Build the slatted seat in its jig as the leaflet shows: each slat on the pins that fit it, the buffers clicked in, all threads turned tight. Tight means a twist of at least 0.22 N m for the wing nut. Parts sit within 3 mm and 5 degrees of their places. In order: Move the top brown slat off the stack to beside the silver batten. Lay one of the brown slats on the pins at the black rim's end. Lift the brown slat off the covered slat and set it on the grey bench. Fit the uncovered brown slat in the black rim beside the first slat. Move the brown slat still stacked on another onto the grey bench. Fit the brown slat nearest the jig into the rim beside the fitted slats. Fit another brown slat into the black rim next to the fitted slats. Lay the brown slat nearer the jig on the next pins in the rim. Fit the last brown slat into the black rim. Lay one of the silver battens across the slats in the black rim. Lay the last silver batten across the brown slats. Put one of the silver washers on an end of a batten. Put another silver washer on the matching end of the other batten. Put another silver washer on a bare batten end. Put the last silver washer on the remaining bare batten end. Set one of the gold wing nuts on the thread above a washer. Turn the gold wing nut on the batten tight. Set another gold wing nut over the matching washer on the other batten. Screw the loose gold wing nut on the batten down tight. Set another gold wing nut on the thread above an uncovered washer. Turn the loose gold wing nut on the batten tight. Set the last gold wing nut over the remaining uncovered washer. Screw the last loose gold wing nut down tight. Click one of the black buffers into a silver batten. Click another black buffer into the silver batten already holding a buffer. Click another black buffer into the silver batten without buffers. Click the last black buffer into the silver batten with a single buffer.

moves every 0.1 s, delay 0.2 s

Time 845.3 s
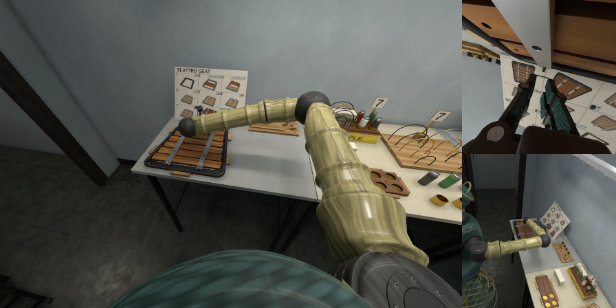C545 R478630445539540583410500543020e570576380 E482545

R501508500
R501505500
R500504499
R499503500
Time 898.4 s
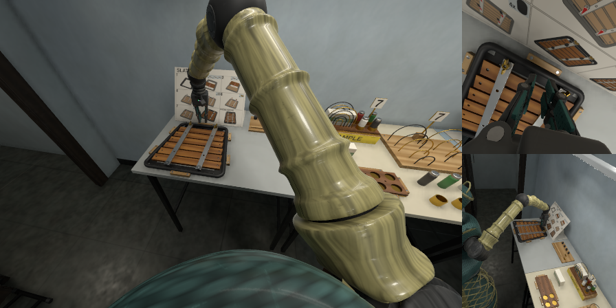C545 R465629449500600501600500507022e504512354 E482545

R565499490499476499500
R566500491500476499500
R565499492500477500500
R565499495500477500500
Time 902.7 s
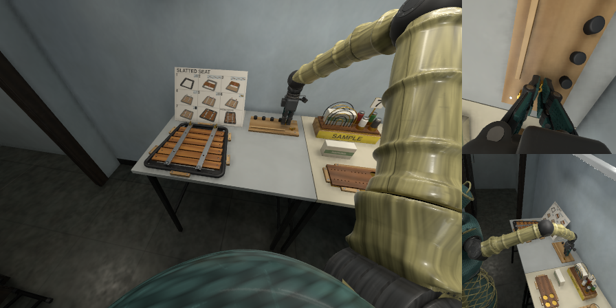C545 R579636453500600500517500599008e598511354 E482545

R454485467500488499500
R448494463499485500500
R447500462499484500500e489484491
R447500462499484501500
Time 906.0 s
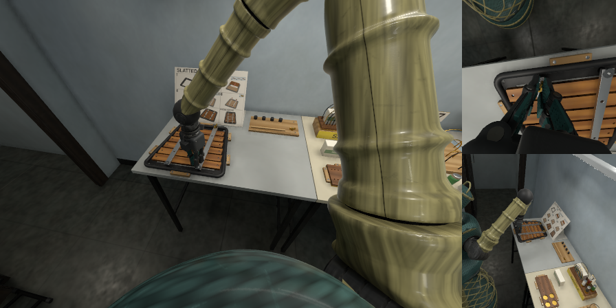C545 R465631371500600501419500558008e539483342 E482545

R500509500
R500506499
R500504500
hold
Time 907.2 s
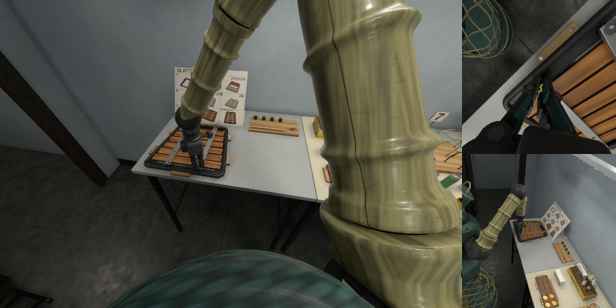C545 R465636371500600500474500597008e524480335 E482545

R500499500
hold
hold
hold
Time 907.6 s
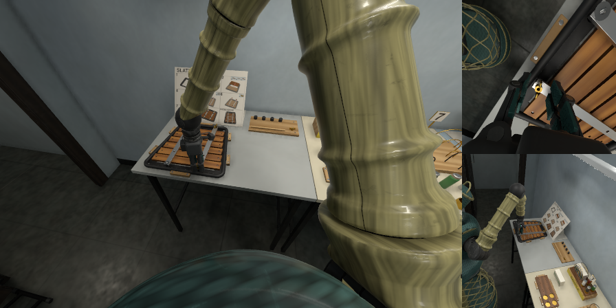C545 R465636371500600500483500599042e522479334 E482545

R502496500503500482500e467501488
R504491500506500465500e441508483
R501490499507500458500e436521490
R501493500507500457500e441535504
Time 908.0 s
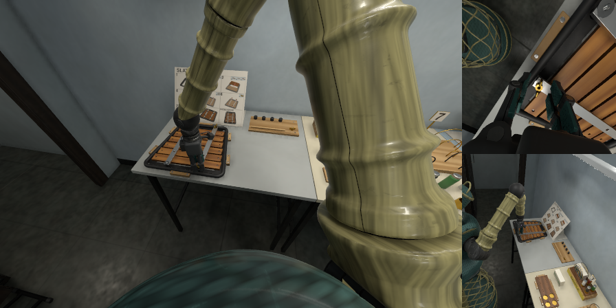C545 R465635371509600502483500599042e516480331 E482545

R505496500507500460500e452541512
R512498495505500475500e476524508
R517499488
R517498480
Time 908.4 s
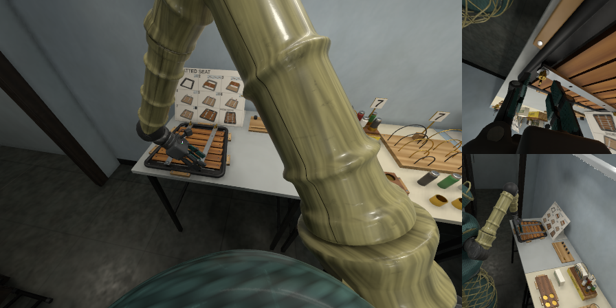C545 R467632371564576511483500599042e494492332 E482545

R508499477e501493494
R494501478e503500503
R484501482e503507510
R478501494e497511509
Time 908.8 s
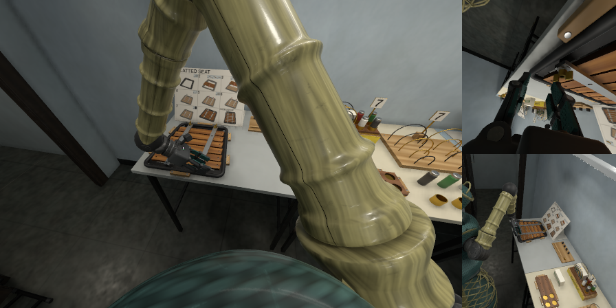C545 R472632364570571513483499599043e493491330 E482545

R476502504
R481502514
R491501522
R504500524
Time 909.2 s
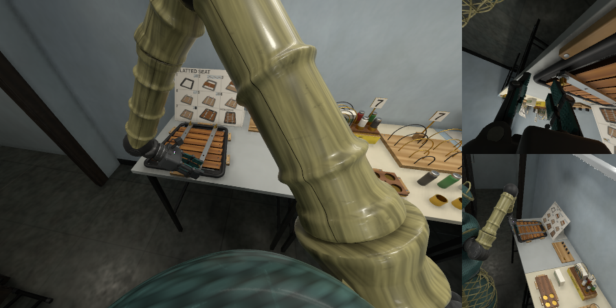C545 R464632361570570512484499599042e492494333 E482545

R514500519
R522500509e515496506
R524501497
R520501486
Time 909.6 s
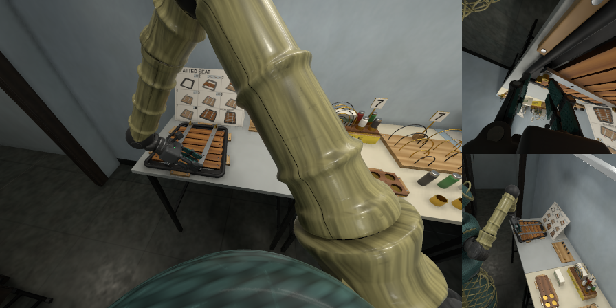C545 R465632369570570512483500599041e494496336 E482545

R511501478
R498500476
R487500480
R479500490e489506499
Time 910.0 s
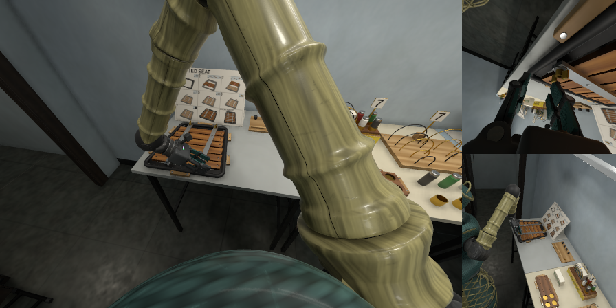C545 R472632365570571512483499599043e497492335 E482545

R476501500
R480502512
R488501521
R500500523
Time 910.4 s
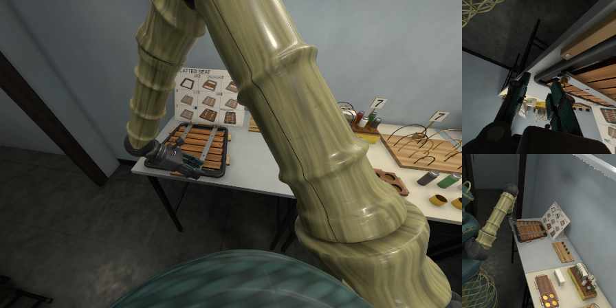C545 R465632360570570512483499599042e492494333 E482545

R511500521
R520500512
R525501501e515493504
R521501489
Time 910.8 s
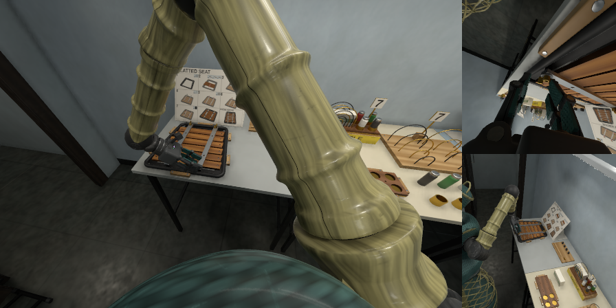C545 R464632369570570512483500599041e493496336 E482545

R515500481
R502500476
R490500477
R481500486
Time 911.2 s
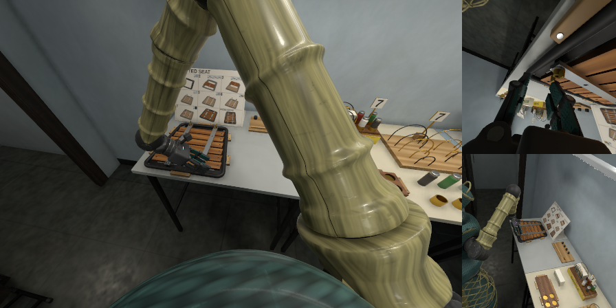C545 R472632366570571512483499599042e497493335 E482545

R477501497e489509501
R478502509
R484501519
R496500523
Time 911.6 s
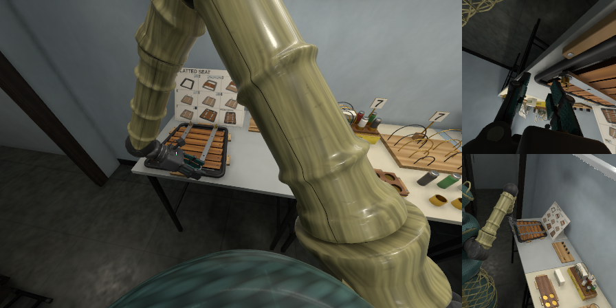C545 R466632360570570512483499599042e492494333 E482545

R508500522
R518500516
R525500505e515494504
R524501492
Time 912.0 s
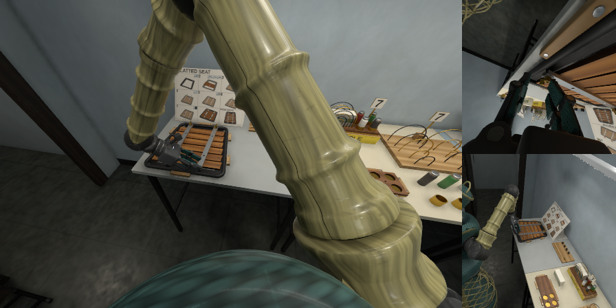C545 R463632368570570512483500599040e493497336 E482545

R519502487
R508502497
R495500510
R485500512
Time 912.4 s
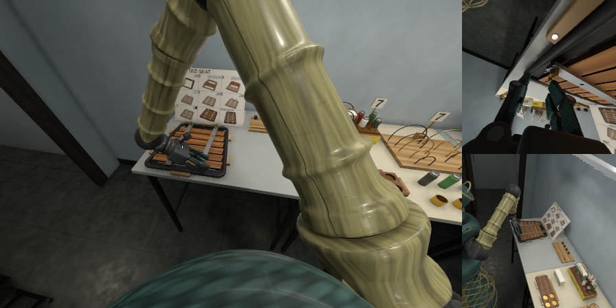C545 R472632367570571513483499599042e497493336 E482545

R482500508499495501500
R488500504498477506500e510490497
R497500502496460511500e529475494
R500500501493452513500
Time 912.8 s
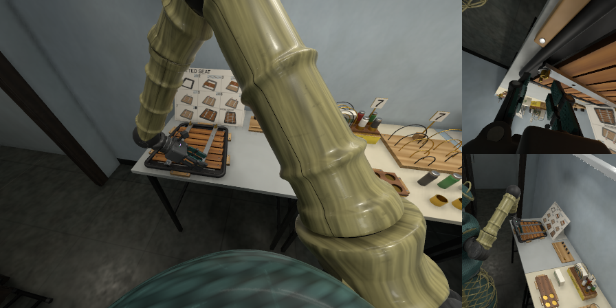C545 R467633371569571514481500598042e495496337 E482545

R499501501490450512500e552476502
R497502500488450510500
R498502500486451508500e567494518
R499501499486455505500
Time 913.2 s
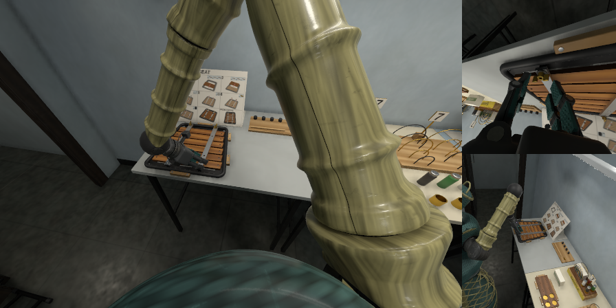C545 R466633373537583542424501565042e511486336 E482545

R499502499487459503500e562509523
R498502499489462501500
R499502499490465499500e547517520
R499501498490468498500
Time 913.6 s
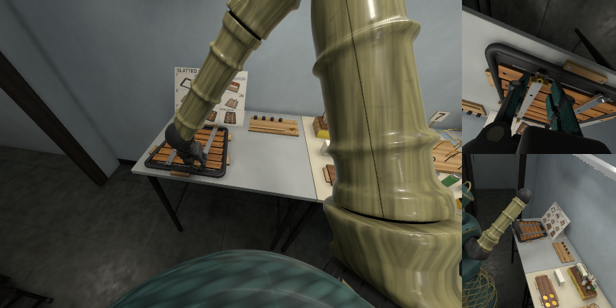C545 R465634372502593537400501503042e537486344 E482545

R500502499490468497500
R500502499491467496500e542538528
R500503498492467495500e547555535
R501503500492466493500e537555531
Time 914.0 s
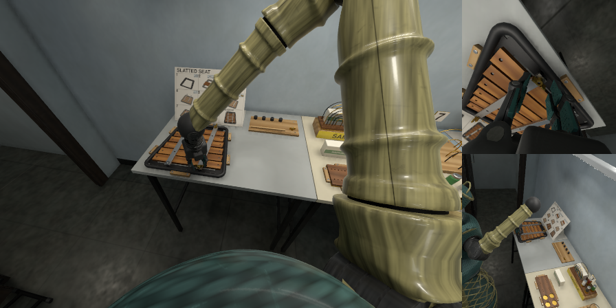C545 R464635372491598520412501453042e555494352 E482545

R501503500493463491500e515539521
R499502499494464491460
R499501498497477494460
R500501499499492498461
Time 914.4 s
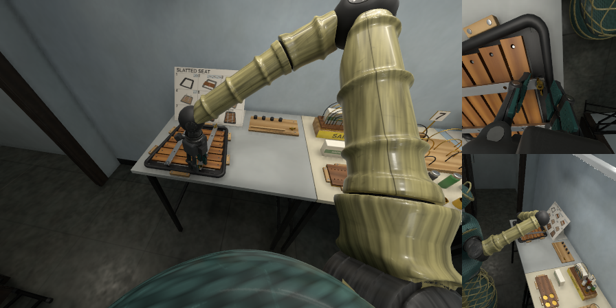C545 R464636371495600504447501415042e569514364 E482545

R501500500
hold
hold
hold
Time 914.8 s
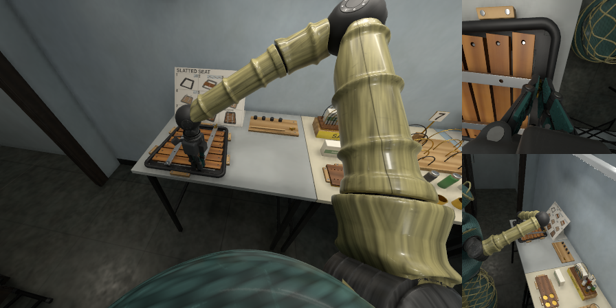C545 R465636371500600500465500406010e568517366 E482545

hold
R498500500500522500500e496494498
R498500500500544500500
R498500500501553500500e487481491
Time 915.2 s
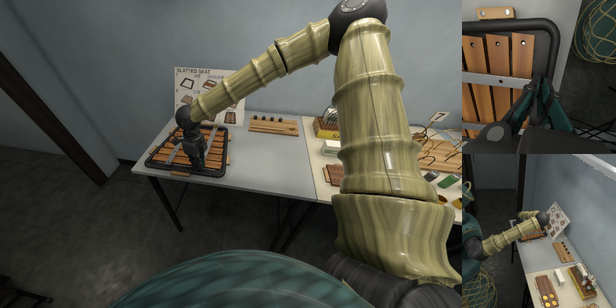C545 R465636371500600500462500408008e568517366 E482545

R498500500501555500500
R498500500500555500500
R498500500500555500500e482477487
R498500500501556500500
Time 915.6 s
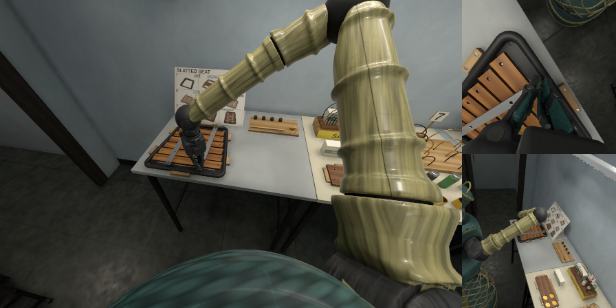C545 R465636371500600500408500462008e563510363 E482545

R499500500501556500500e477476485
R498499500501555500500
R498499500500555500500
R498499500500556500500
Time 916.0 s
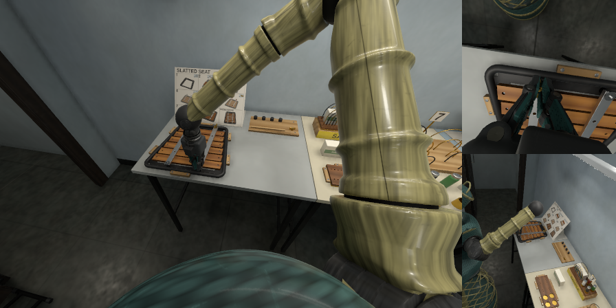C545 R465636371500600500409500542008e555500357 E482545

R499499500501556499500e468476477
R499499500500556499500
R499499500500555499500
R499499500501555499500
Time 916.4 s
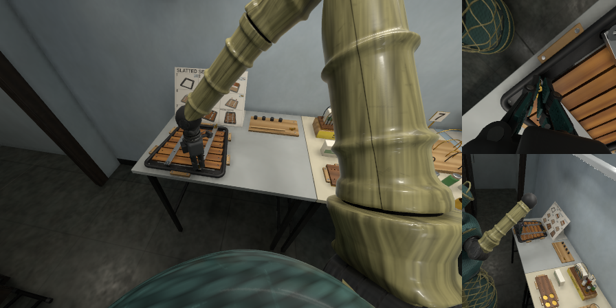C545 R465636371500600500469500595008e543490349 E482545

R499499500501555499500
R498499500500555499500
R499499500500555500500
R499499500501555499500
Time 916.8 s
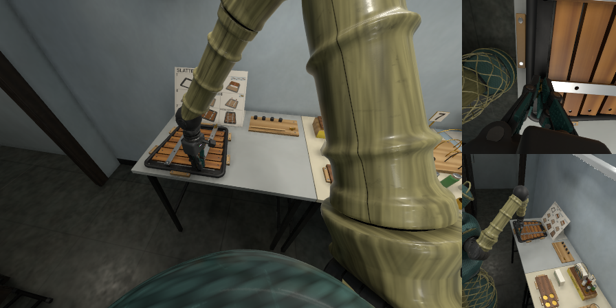C545 R465636371500600500549500587007e529482338 E482545

R499499500500555499500e465492475
R499499500500555499500
R499499500500553500500
R499499500500542500500
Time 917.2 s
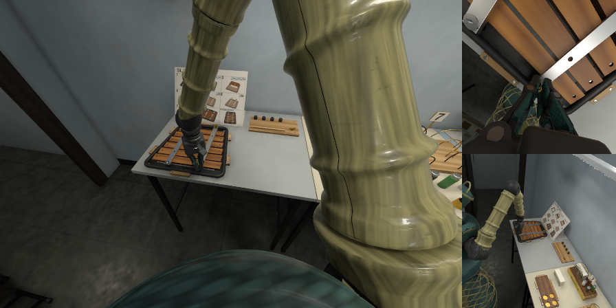C545 R465636371500600500597500523007e514478328 E482545

R500499500500529499500
R500499500500517499500
R500499500500510500500
R500499500500508500500
